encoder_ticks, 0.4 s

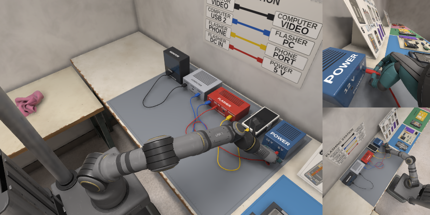R joints 48 55 43 77 -103 47 151, 638 -292 31, 65 -7 -76, -10 -99 0, 2, tips 15 26 90, 16 44 92, 6 37 53. Torso joints 492. Base. Camera 82 -457 796, 35 62 -70, 81 -58 -11
2593,2679,2532,2930,878,2583,3762,2,15,26,90,16,44,92,6,37,53,492,0,0,2048

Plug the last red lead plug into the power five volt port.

2591,2684,2531,2923,877,2581,3760,0,15,34,86,18,34,86,6,38,53,492,0,0,2048
